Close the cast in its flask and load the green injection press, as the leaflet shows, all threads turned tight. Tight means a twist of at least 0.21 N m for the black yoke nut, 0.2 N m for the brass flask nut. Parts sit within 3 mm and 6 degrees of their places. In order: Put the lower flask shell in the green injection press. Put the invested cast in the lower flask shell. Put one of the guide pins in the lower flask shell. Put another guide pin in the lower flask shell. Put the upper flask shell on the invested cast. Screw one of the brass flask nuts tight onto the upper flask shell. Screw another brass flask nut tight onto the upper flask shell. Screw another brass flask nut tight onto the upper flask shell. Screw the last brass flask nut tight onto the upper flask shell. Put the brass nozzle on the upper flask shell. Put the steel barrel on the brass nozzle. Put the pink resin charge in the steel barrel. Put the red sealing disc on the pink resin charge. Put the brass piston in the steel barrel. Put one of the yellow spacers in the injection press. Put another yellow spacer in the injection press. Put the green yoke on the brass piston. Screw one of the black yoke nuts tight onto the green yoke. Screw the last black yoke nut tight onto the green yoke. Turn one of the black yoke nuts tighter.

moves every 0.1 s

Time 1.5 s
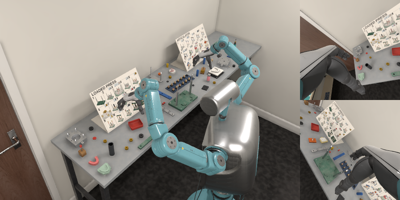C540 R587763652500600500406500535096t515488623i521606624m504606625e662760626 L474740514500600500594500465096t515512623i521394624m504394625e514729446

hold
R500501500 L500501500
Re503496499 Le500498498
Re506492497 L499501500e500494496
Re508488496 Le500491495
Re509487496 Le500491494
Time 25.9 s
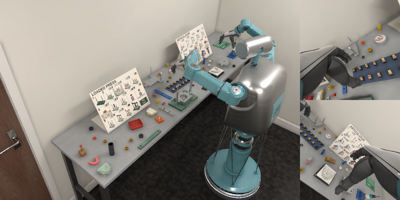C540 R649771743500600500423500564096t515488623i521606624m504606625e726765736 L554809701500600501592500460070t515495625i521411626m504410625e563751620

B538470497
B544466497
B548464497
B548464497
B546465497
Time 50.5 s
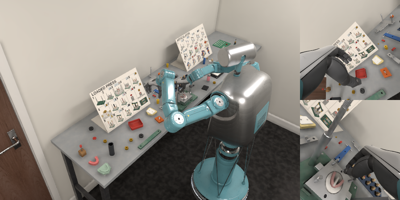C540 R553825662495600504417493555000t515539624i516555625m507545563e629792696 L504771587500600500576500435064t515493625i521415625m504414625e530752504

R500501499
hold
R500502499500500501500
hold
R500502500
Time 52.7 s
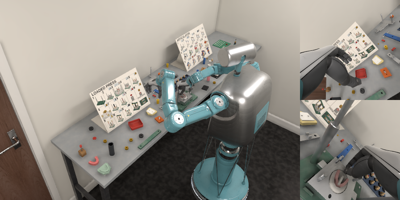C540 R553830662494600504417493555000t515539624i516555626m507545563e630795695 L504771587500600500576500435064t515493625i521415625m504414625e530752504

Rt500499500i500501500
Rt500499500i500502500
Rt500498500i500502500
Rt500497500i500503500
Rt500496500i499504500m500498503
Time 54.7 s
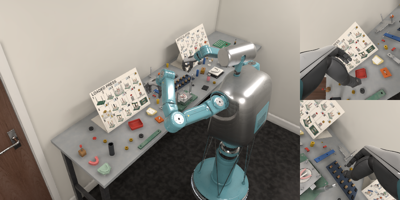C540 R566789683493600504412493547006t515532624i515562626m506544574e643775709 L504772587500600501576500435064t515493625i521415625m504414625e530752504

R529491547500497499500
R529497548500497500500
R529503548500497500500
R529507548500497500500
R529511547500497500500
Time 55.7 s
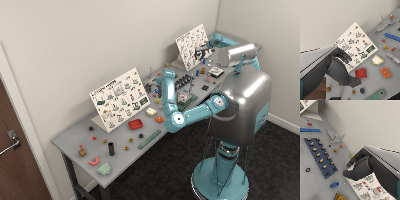C540 R595797732494600502407493536006t515532624i515562626m506544574e688775711 L504771587500600501576500435064t515493625i521415625m504414625e529752504

R526526543501497500500e520497494
R525528541501497500500
R524531539500497500500
R523535537500497500500
R519538532500497500500
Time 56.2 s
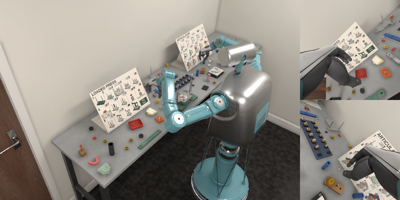C540 R608812753493600502405493531006t515532624i515562626m506544574e694776709 L504772587500600500576500435064t515493625i521415625m504414625e530752504

R514538524501497500500
R508533514
R504524506
R501514501
R500506500
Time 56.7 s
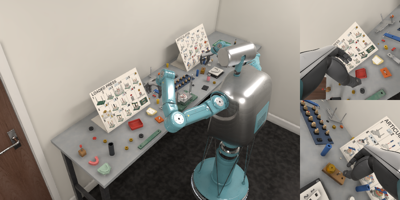C540 R612827760493600502404493528006t515532624i515562626m506544574e693781708 L504771587500600500576500435064t515493625i521415625m504414625e530752504

hold
hold
hold
R502509498
R503518498499499499500
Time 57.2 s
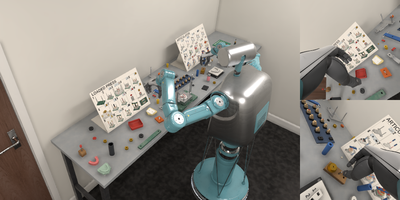C540 R613830760493600502404493528006t515532624i515562626m506544574e694781708 L504771587500600500576500435064t515493625i521415625m504414625e530752504

R503520498
R501517499500500500500
R500512500
R500508500
R500504500
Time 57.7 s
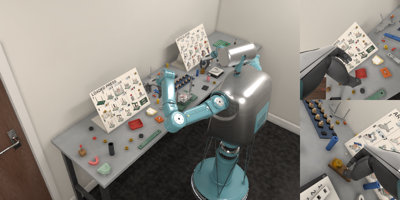C540 R613837760494600502404493528006t515532624i515562626m506544574e693784707 L504771587500600500576500435064t515493625i521415625m504414625e530752504

R500502500
hold
Rt500505500i501494500
hold
Rt500505500i501493500
Rt500505500i501493500
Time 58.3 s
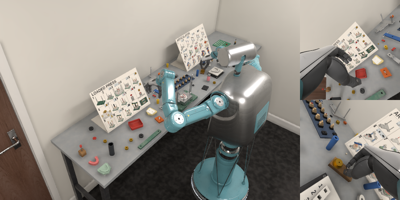C540 R613837760494600502404493528000t515536624i516557626m506544574e693784707 L504771587500600500576500435064t515493625i521415625m504414625e530752504

Rt500505500i501494499
Rt500501499i500496499
Rt500505498i500493498m500500499
Rt501508497i501491497m500500497
Rt501509497
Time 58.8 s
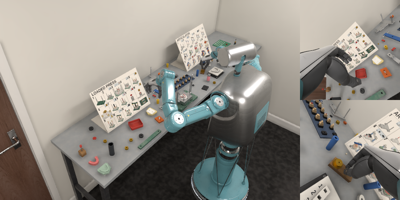C540 R613837760494600502404493528000t515537624i516554626m506544573e693784707 L504771587500600500576500435064t515493625i521415625m504414625e530752504

Rt501510497i502491497m500500497
Rm500500497
Rt501509498m500500497
Rm500500497
R500499500
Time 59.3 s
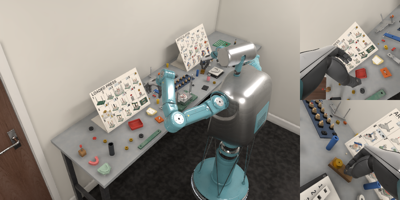C540 R613837760494600502404493528000t515538625i517554626m506544568e693784707 L504771587500600500576500435064t515493625i521415625m504414625e530752504

R500495500m500500497
R500489500
R500478500t501506498i500493498m500500497
R499467498500501500500t501504498i500495498m500501500
R498456494500502500500m500500501
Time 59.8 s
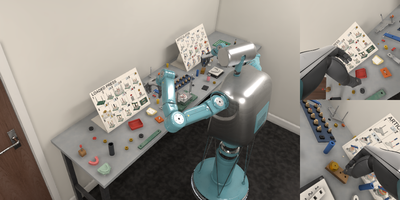C540 R613829759494600502404493528000t515537625i516554626m506544564e694781708 L504771587500600500576500435064t515493625i521415625m504414625e530752504

R495450488500502500500m500500503
R492450482500502500500t502506499e506481502
R489453475499503500500
R488457470499503500500t501507498i501494498
R486460467500502500500t501508498i501493498m500500499
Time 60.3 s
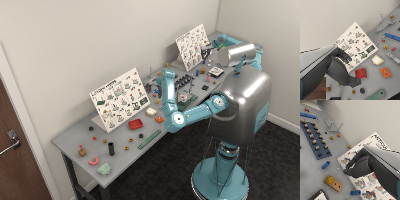C540 R609804749494600502406493533000t516537625i516554626m506544567e697773709 L504771587500600500576500435064t515493625i521415625m504414625e529752504

R485464464500502500500i501492497
R483467461500503500500t501508497i501491497m500501498
R482470458499503500500t501509497i502490497m500501497
R481473456499502500500
R481476455500502500500m500500498
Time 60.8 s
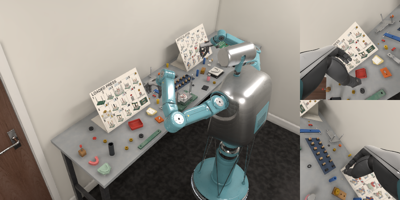C540 R600786728494600503407494537000t515538624i517554626m506545564e691771711 L504771587500600500576500435064t515493625i521415625m504414625e529752504

R480479454500502500500
R480483453499503500500
R480486452499503500500
R479489451
R478491451500502500500e457492503
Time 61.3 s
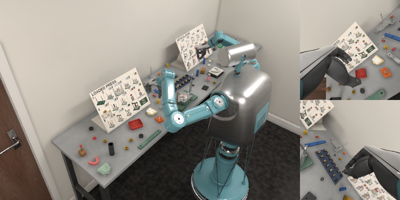C540 R590778703494600503409493541000t515538624i517554626m506545563e673769714 L504771587500600500576500435064t515493625i521415625m504414625e529752504

R479496451500503500500
R479499450e456487497
R479505450499502500500e459483495
R479509450499503500500e461477493
R480516452e463477490
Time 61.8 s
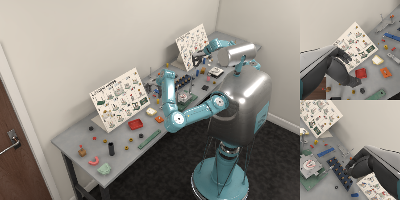C540 R579779676495600503411494546000t515538624i517554626m506545563e650761712 L504772587500600500576500435064t515493625i521415625m504414625e529752504

R481521455500502501500e463479486
R483528459500503501500e463490485
R484534463499503500500e463505484
R486541469499502500500e467516483
R489546474499502500500e474523486
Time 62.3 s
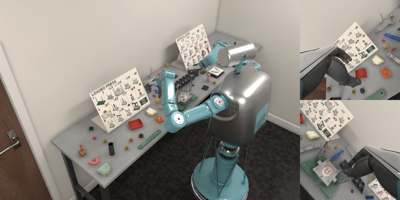C540 R570795655495600503414494550000t515538624i517554626m506545563e631759704 L504771587500600500576500435064t515493625i521415625m504414625e529752504

R493549481500503501500
R495550488t502507498i500492497
R497545494500502500500t502505499i500495498m500500501
R499536497m500499502
R500525499m500499503
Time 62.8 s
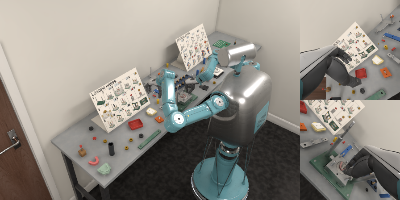C540 R568818649495600504416494553000t516537625i516554626m506545564e625773700 L504771587500600500576500435064t515493625i521415625m504414625e529752504

R500515500m500499503
R500507500e501501500
Re500498500
hold
hold
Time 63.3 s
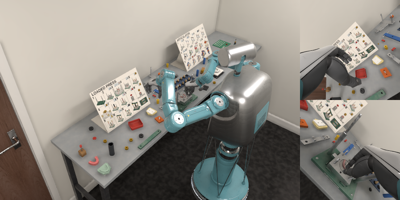C540 R568822649495600504416494553000t516537625i516554626m506544567e625775700 L504771587500600500576500435064t515493625i521415625m504414625e530752504

R500502501
R500505501
R500506500
R500506500
hold
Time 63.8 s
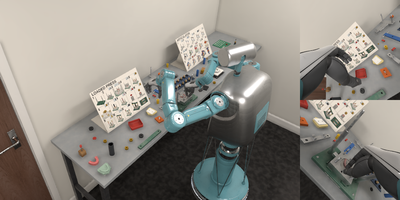C540 R568825649495600504416494553000t516537625i516554626m506544567e625776700 L504771587500600500576500435064t515493625i521415625m504414625e530752504

hold
hold
R499500500
R499501500
R499502500
R500502500
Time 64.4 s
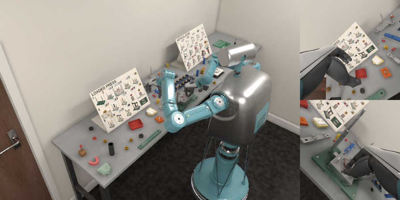C540 R567825650495600504416494553000t516537625i516554626m506544567e626777699 L504771587500600500576500435064t515493625i521415625m504414625e530752504

R500502500t500505498m500500501
hold
R500501500
R500502500
hold
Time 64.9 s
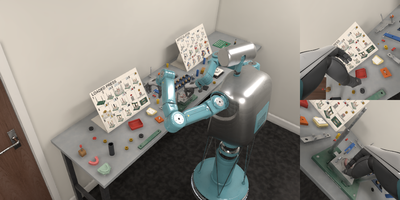C540 R567826649495600504416494553000t515537624i516554626m506544568e626777699 L504771587500600500576500435064t515493625i521415625m504414625e530752504

R500502500
R500503500
R500504500
R500505500
R500506500
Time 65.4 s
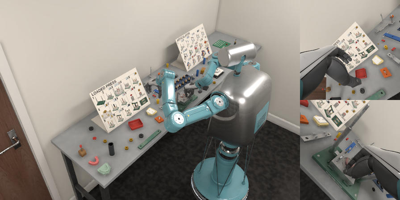C540 R567828649495600504416494553000t515537624i516554626m506544568e626778699 L504771587500600500576500435064t515493625i521415625m504414625e530752504

R500506500
R500505500
R500504500
hold
hold
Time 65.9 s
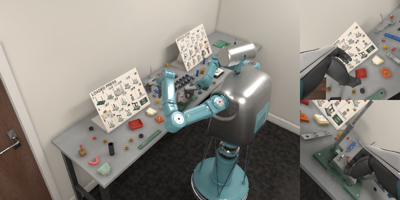C540 R567830649495600504416494553000t515537624i516554626m506544568e626780699 L504771587500600500576500435064t515493625i521415625m504414625e530752504

hold
Rt500503499i500497499
Rt500501500i500499500
Rt500499500i500501500
Rt500498500i500501500
Rt500497500i500502500
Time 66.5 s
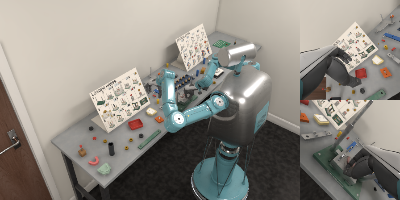C540 R567830649495600504416494553000t515535625i516555626m506544568e626780699 L504771587500600500576500435064t515493625i521415625m504414625e530752504

Rt500497500i499503500
Rt500496500i499506500m500500502
Rt500498500
Rm500500502
Rm500500502
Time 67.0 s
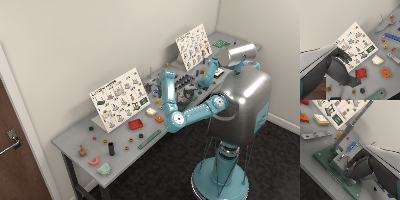C540 R567830649495600504416494553006t515532625i515561626m506544570e626780699 L504771587500600500576500435064t515493625i521415625m504414625e530752504

Rm500500502
Ri500500499m500500502
R500498500m500500502
R500494500m500500502
R500490500
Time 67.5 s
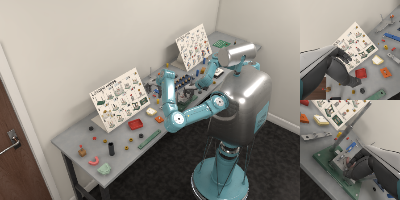C540 R567829649495600504415494553005t515532625i516561625m506544574e626779699 L504771587500600500576500435064t515493625i521415625m504414625e530752504

R500487500
R500489500e498491501
hold
hold
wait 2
Rt500496501i500507502m500500504
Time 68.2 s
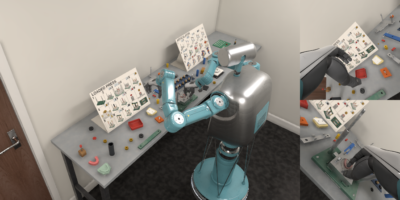C540 R567825649495600504416494553006t515532625i515561625m506544574e625776699 L504771587500600500576500435064t515493625i521415625m504414625e530752504

Rt500483502i501522503m499504521
Rt500467501i504533501m498525542
Rt500463498i507534498m499554544
Rt500472496i506524496m501552527
Ri505512497m502538508
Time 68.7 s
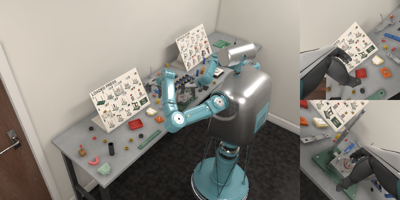C540 R567825649495600504416494553093t515491624i522603625m505595625e625776699 L504771587500600500576500435064t515493625i521415625m504414625e530752504

Rm502517500
hold
Rm500503500
hold
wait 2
R500488501
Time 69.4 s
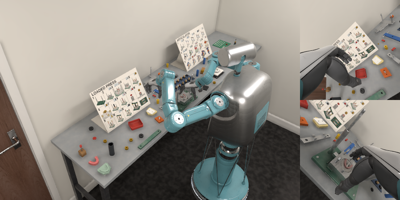C540 R567825649495600504416494553096t515488623i524606624m506607625e625776699 L504771587500600500576500435064t515493625i521415625m504414625e530752504

R501474502
R503460504
R505452508499499499500e506471508
R508449514e513468511
R511451520e519471512
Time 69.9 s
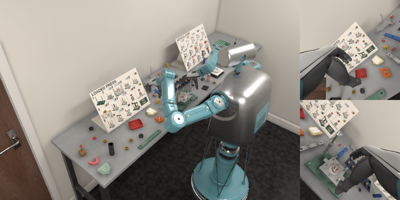C540 R570802654495600503415494552096t515488623i524606624m506607625e628765703 L504771587500600501576500435064t515493625i521415625m504414625e530752504

R516457528500499499500e530477516
R520465534e539481518
R523474540499499499500
R525483544
R526491547500500499500
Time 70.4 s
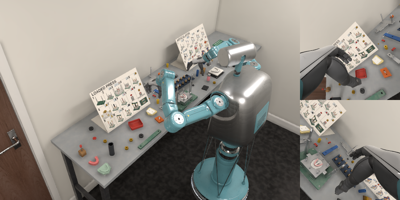C540 R581787674496600501414496551096t515488623i524606624m506607625e650757712 L504772587500600501576500435064t515493625i521415625m504414625e530752504

R527498547500500499500
R527504547500499499500
R527509547500499499500
R526513547
R526515546499499499500
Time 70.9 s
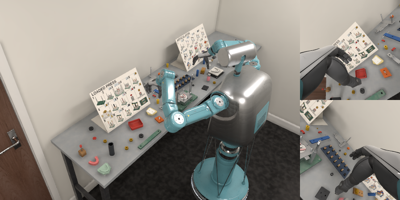C540 R595791699498600501413497550096t515488623i524606624m506607625e680762714 L504771587500600501576500435064t515493625i521415625m504414625e530752504

R526518544
R525521544500500499500
R525523543500500499500
R524525542500499499500
R521525537
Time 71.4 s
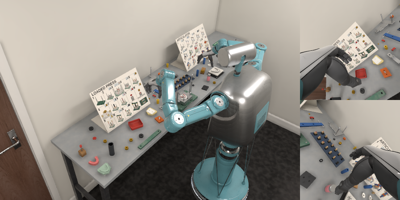C540 R608803721499600500413499549096t515488623i524606624m506607625e701764708 L504771587500600501576500435064t515493625i521415625m504414625e530752504

R517524530
R512519521500500499500
R507513512
R503507505
hold
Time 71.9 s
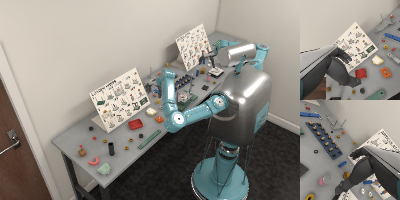C540 R613810729500600500412500548096t515488623i524606624m506607625e706765705 L504771587500600500576500435064t515493625i521415625m504414625e530752504

hold
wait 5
B500499500
B500493500
B500483500
B500471500
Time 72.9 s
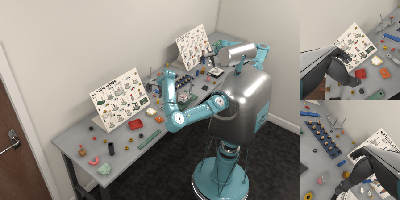C540 R614810731500600500413500548096t515488623i524606624m506607625e708765708 L506772589500600501576500435064t515493625i521415625m504414625e532752506

B500460501
B499451501
B499445501
B499440500
B500436500
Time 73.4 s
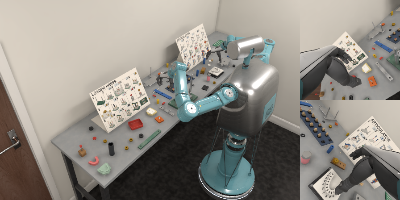C540 R633810752500600500412500548096t515488623i524606624m506607625e726765728 L524772609500600501576500435064t515493625i521415625m504414625e550752526

B500435501
B499436501
B499439501
B499444501
B500452500
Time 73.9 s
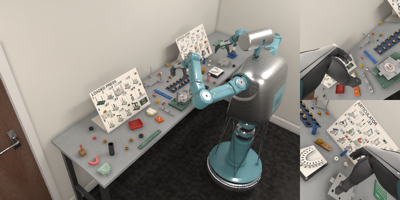C540 R655810778500600500412500548096t515488623i524606624m506607625e748765754 L547771635500600500576500435064t515493625i521415625m504414625e573752552

B500460500
B500470500
B500481500
B500492500
hold
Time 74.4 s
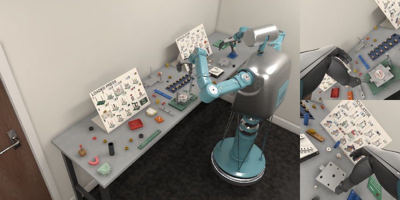C540 R665810789500600500412500548096t515488623i524606624m506607625e758765765 L557771646500600500576500435064t515493625i521415625m504414625e583752563

hold
hold
hold
hold
hold
hold
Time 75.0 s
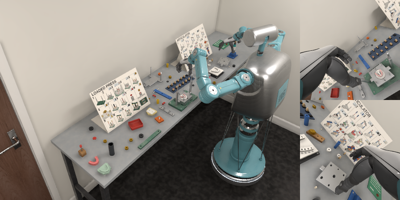C540 R664810788500600500412500548096t515488623i524606624m506607625e757765765 L557771646500600500576500435064t515493625i521415625m504414625e582752562

hold
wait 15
R501511501
R502523502
R502533503
R502536503500499500500
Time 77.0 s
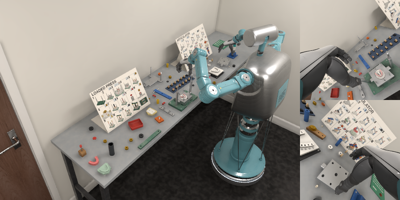C540 R665818789500600500412500548096t515488623i524606624m506607625e758766765 L557771646500600500576500435064t515493625i521415625m504414625e583752562

R501530501
R501520500
R500510500
hold
hold
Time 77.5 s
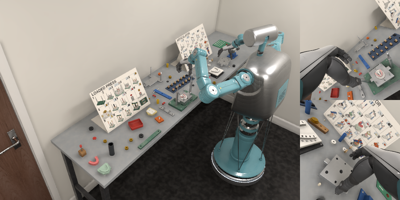C540 R665828789500600500412500547096t515488623i524606624m506607625e757768765 L557771646500600500576500435064t515493625i521415625m504414625e583752562

hold
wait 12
R500502500
R500512500
R500522500501500500500
R500525500
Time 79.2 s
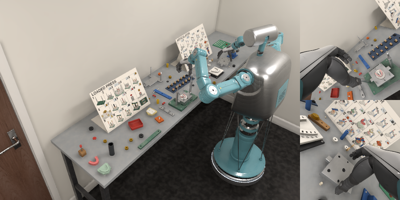C540 R665834789500600501412500547096t515488623i524606624m506607625e757769765 L557771646500600500576500435064t515493625i521415625m504414625e583752562

R500522500
R500516500
R500510500
R500504500
R500501500
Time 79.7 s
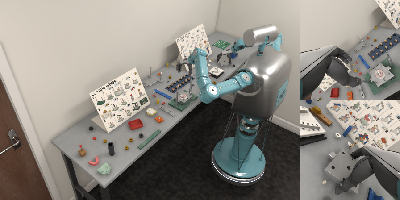C540 R665840789500600501412500547096t515488623i524606624m506607625e755771765 L557771646500600500576500435064t515493625i521415625m504414625e583752562

hold
Rt500508501i500493501m500497500
Rt500510501i500491501m500495500
Rt500509501i500492501m500495500
R500500500i500500501m500495500
Rt500501501m500495500
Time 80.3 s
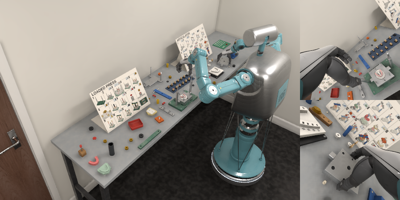C540 R665840789500600501412500547091t515495624i524601625m506601625e755771765 L557771646500600500576500435064t515493625i521415625m504414625e583752562

Rm500495500
Rt501511501i499494501m500497500
Rt501529500i499486502m500490500
Rt502545496i499479502m500481499
Rt502547495i499477502m500478499
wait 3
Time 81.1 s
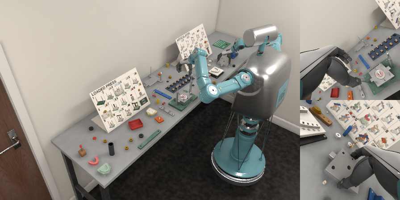C540 R665840789500600501412500547086t515499624i524600626m506599625e755771765 L557771646500600500576500435064t515493625i521415625m504414625e583752562

R500492500
R499482499500501500500
R495466496500503501500
R491454490500504501500
R486448486500505500500
